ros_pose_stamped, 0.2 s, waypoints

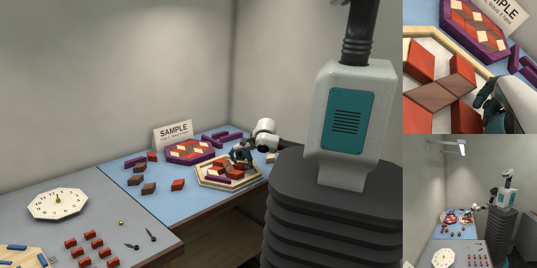R 337 -355 26, -2 -1 -100, 89 -46 -1, 28, tips 16 17 107, 16 76 107, 7 44 66, -10 42 57, -22 41 52. Base. Camera 11 919 730, 34 -85 -39, -93 -38 2
pose: {position: {x: 0.3370, y: -0.3547, z: 0.0265}, orientation: {x: -0.855, y: -0.519, z: 0.008, w: 0.001}}
gripper: {position: 0.0280}
thumb: {thumb_x: 0.0161, thumb_y: 0.0169, thumb_z: 0.1071}
index: {index_x: 0.0164, index_y: 0.0761, index_z: 0.1074}
middle: {middle_x: 0.0066, middle_y: 0.0437, middle_z: 0.0655}
ring: {ring_x: -0.0099, ring_y: 0.0417, ring_z: 0.0573}
little: {little_x: -0.0219, little_y: 0.0409, little_z: 0.0517}
base: {forward: 0.0000, left: 0.0000, turn_left: 0.000}

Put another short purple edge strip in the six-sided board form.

pose: {position: {x: 0.3372, y: -0.3546, z: 0.0276}, orientation: {x: -0.855, y: -0.519, z: 0.008, w: 0.001}}
thumb: {thumb_x: 0.0159, thumb_y: 0.0162, thumb_z: 0.1069}
index: {index_x: 0.0161, index_y: 0.0774, index_z: 0.1071}
middle: {middle_x: 0.0066, middle_y: 0.0437, middle_z: 0.0715}
ring: {ring_x: -0.0099, ring_y: 0.0407, ring_z: 0.0603}
little: {little_x: -0.0209, little_y: 0.0389, little_z: 0.0557}
base: {forward: 0.0002, left: -0.0001, turn_left: 0.000}
